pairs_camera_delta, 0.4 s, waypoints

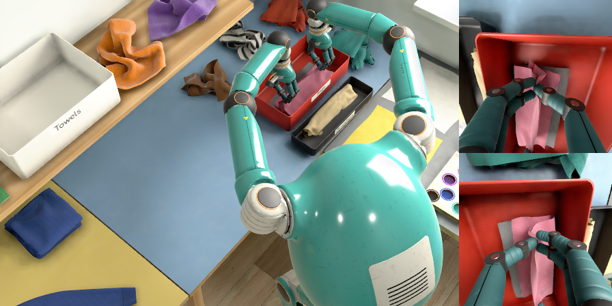R 320 -311 2086, 16 66 73, 74 41 -54, 0, tips 0 -6 143, 12 9 145, -12 7 145. L 190 -190 2007, 17 65 74, -74 -41 53, 0, tips 0 7 144, 12 -8 146, -12 -6 146. Base. Camera 1614, -4 -57 -82

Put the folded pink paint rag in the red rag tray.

R: position x=-10 y=-2 z=+14 rotation rx=+0.1 ry=+0.0 rz=+0.0 thumb thumb_x=+0 thumb_y=+5 thumb_z=-3 index index_x=+0 index_y=-5 index_z=-2 middle middle_x=+0 middle_y=-5 middle_z=-2 | L: position x=-12 y=-3 z=+14 rotation rx=+0.1 ry=-0.1 rz=+0.0 thumb thumb_x=+0 thumb_y=-7 thumb_z=-3 index index_x=+0 index_y=+6 index_z=-3 middle middle_x=+0 middle_y=+6 middle_z=-3
